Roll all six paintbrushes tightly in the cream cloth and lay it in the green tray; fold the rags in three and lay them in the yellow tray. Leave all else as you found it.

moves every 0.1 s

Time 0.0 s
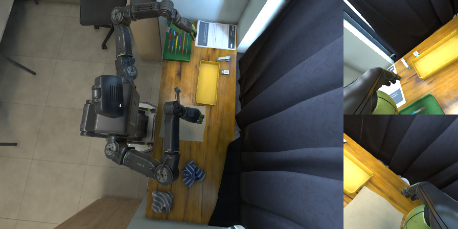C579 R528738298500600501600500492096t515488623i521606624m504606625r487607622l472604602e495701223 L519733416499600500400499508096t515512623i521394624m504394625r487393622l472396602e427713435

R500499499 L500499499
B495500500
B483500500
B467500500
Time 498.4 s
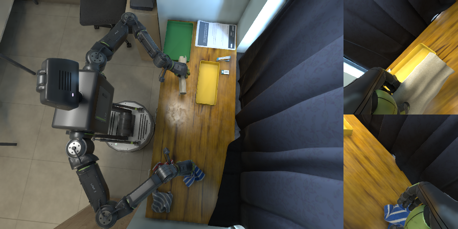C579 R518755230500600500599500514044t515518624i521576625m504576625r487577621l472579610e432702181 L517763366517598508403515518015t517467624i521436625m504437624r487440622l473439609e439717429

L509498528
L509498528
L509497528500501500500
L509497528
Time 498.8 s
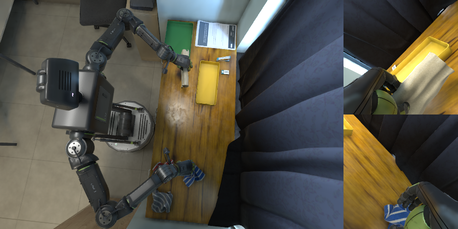C579 R518755230500600500599500514044t515518624i521576625m504576625r487577621l472579610e432702181 L522763380517598507403515519015t517467624i521436625m504437624r487440622l473439609e433714433

L510497527
L509497527500501499500
L509497527
L509498528500501500500
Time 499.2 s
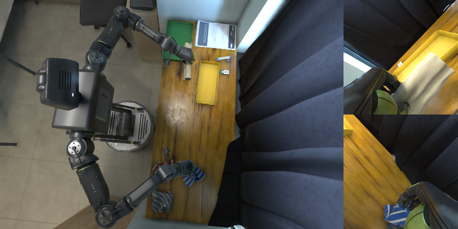C579 R518755230500600500599500514044t515518624i521576625m504576625r487577621l472579610e432702181 L526762392518598507403516520015t517467624i521436625m504437624r487440622l473439609e430712434

L509498528
L509498528e499495501
L509498528e499495501
L509498527500501500500
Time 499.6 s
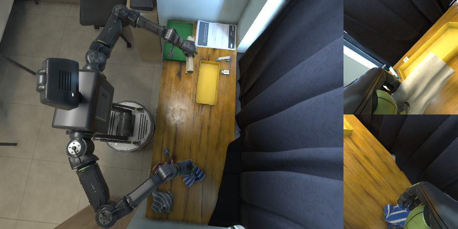C579 R518755230500600500599500514044t515518624i521576625m504576625r487577621l472579610e432702181 L530762404517598507403515521015t517467624i521436625m504437624r487440622l473439609e429710435

L508499527
L509499527
L509499528
L509499527500501499500
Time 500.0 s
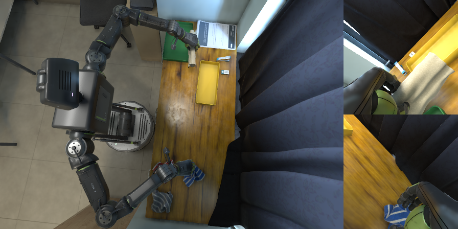C579 R518755230500600500599500514044t515518624i521576625m504576625r487577621l472579610e432702181 L534763415517598506404515521015t517467624i521436625m504437624r487440622l473439609e429710435

L508499527
L508499527
L508499527501501500500
L508499527
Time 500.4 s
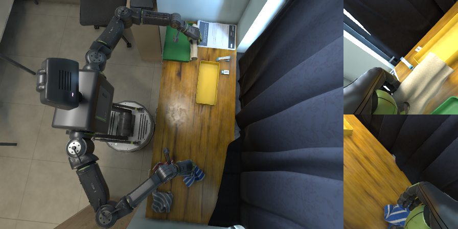C579 R518755230500600500599500514044t515518624i521576625m504576625r487577621l472579610e432702181 L539763428517598506404516523015t517467624i521436625m504437624r487440622l473439609e432711434

L508499527
L508498524
L507498521
L505498517500501500500
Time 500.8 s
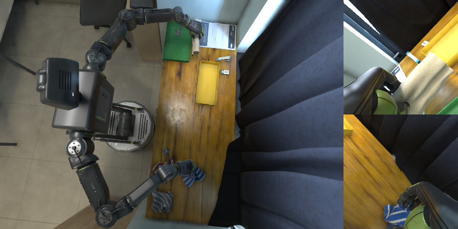C579 R518755230500600500599500514044t515518624i521576625m504576625r487577621l472579610e432702181 L542763438517598506404516523015t517467624i521436625m504437624r487440622l473439609e437713431

L504499514
L503498511
L502498507
hold
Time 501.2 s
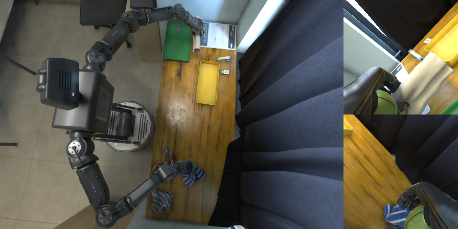C579 R518755230500600500599500514044t515518624i521576625m504576625r487577621l472579610e432702181 L544763443517598506404515524015t517467624i521436625m504437624r487440622l473439609e440714429

hold
hold
hold
hold
L499497498
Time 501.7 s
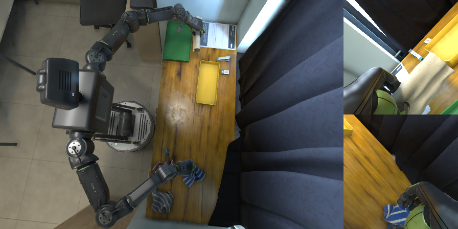C579 R518755230500600500599500514044t515518624i521576625m504576625r487577621l472579610e432702181 L544763443517598506404515524015t517467624i521436625m504437624r487440622l473439609e440714429

hold
hold
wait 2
L499500500
L499501500500500499500
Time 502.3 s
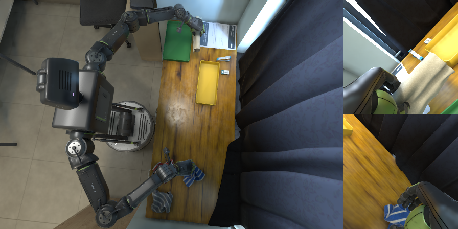C579 R518755230500600500599500514044t515518624i521576625m504576625r487577621l472579610e432702181 L544764443517598506404516524015t517467624i521436625m504437624r487440622l473439609e440714429

L498503499500501498500
L498503499500501498500
L498504500500501498500
L498504500
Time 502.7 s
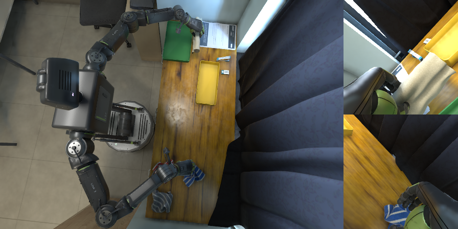C579 R518755230500600500599500514044t515518624i521576625m504576625r487577621l472579610e432702181 L544765443520598506405518525015t517467624i521436625m504437624r487440622l473439609e439715429

L498504500500500498500
L499503500
L498504500500501498500
L498504499
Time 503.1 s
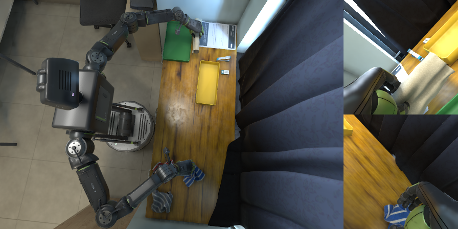C579 R518755230500600500599500514044t515518624i521576625m504576625r487577621l472579610e432702181 L543768443523597505406521526015t517467624i521436625m504437624r487440622l473439609e439717429

L498504500500501498500
L499504500500501498500
L499504500501501498500e500500500
L498503499
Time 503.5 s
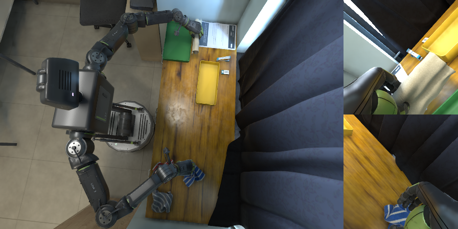C579 R518755230500600500599500514044t515518624i521576625m504576625r487577621l472579610e432702181 L543771444525597506406523527015t517467624i521436625m504437624r487440622l473439609e438718429

L498503500500501498500
L498504500
L498505500500501498500
L499504499
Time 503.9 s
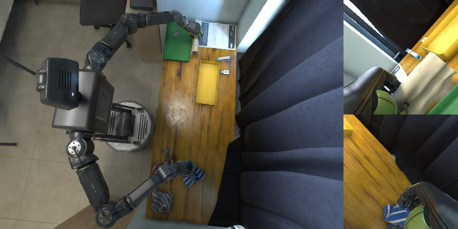C579 R518755230500600500599500514044t515518624i521576625m504576625r487577621l472579610e432702181 L543773444527596505407525528015t517467624i521436625m504437624r487440622l473439609e437719429

L498504499500500498500
L497503499500500498500
L496503500500501498500
L496502500500501497500
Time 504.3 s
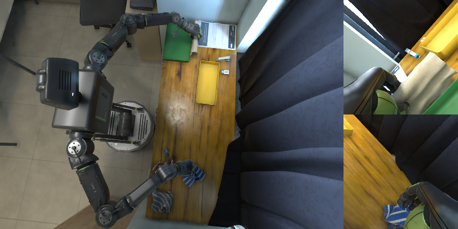C579 R518755230500600500599500514044t515518624i521576625m504576625r487577621l472579610e432702181 L542775444530595505408527529015t517467624i521436625m504437624r487440622l473439609e436720430

L495502500500500497500
L494502500500500498500
L493502500500500498500
L494501499500500497500
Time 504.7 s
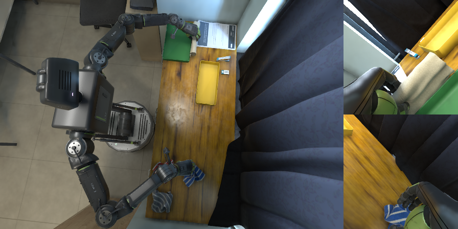C579 R518755230500600500599500514044t515518624i521576625m504576625r487577621l472579610e432702181 L540777444534594504409531529015t517467624i521436625m504437624r487440622l473439609e433721431

L494500500500500497500
L493501500500500498500
L493500500
L494499499500500499500
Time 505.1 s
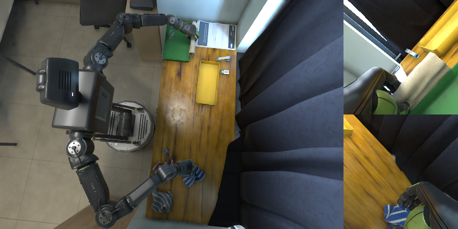C579 R518755230500600500599500514044t515518624i521576625m504576625r487577621l472579610e432702181 L538778444536593504410534529015t517467624i521436625m504437624r487440622l473439609e430721432

L494499499
L493499500500500499500
L493499500
L493499500500500499500
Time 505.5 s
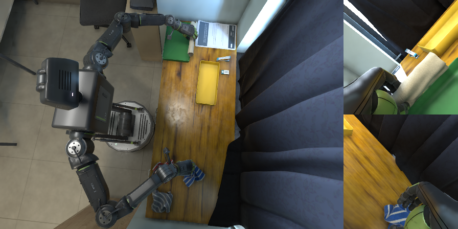C579 R518755230500600500599500514044t515518624i521576625m504576625r487577621l472579610e432702181 L536778445537593504411535529015t517467624i521436625m504437624r487440622l473439609e427721433

L493499499500500499500
L493498500500500498500
L493498500
L493499499
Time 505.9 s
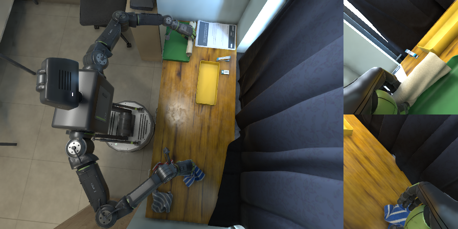C579 R518755230500600500599500514044t515518624i521576625m504576625r487577621l472579610e432702181 L533779445539592504411536529015t517467624i521436625m504437624r487440622l473439609e424720434

L494499500
L494500500
L493500499
L493500499
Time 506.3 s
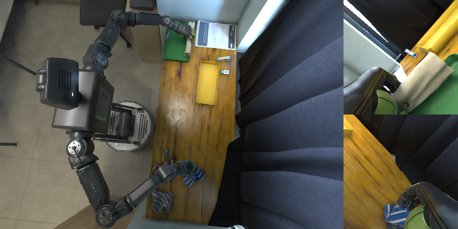C579 R518755230500600500599500514044t515518624i521576625m504576625r487577621l472579610e432702181 L531779445539592504411536528015t517467624i521436625m504437624r487440622l473439609e422719435

L494500500
L494501500
L494501500
L494501500
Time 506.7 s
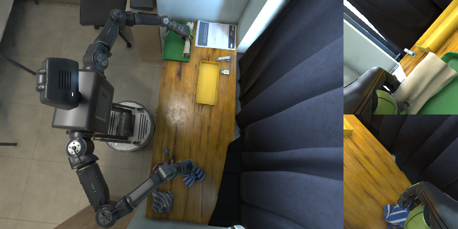C579 R518755230500600500599500514044t515518624i521576625m504576625r487577621l472579610e432702181 L528780445539592504411536528015t517467624i521436625m504437624r487440622l473439609e420719436

L494501500
L495502499
L495502499
L495502499500501501500
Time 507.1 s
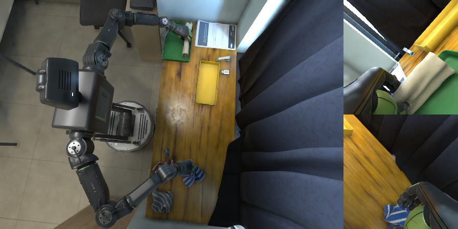C579 R518755230500600500599500514044t515518624i521576625m504576625r487577621l472579610e432702181 L526782445539592504411536528015t517467624i521436625m504437624r487440622l473439609e419719436

L495503499
L496503499500500501500
L495502500500499502500
L495501500501500502500
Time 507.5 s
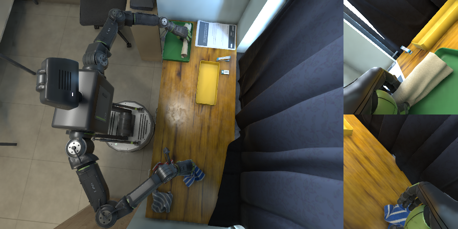C579 R518755230500600500599500514044t515518624i521576625m504576625r487577621l472579610e432702181 L525784445536593504410534528015t517467624i521436625m504438624r487440622l473439609e419718436

L495501500501500502500
L494501499500500503500
L494500500500500503500
L494499500500500503500
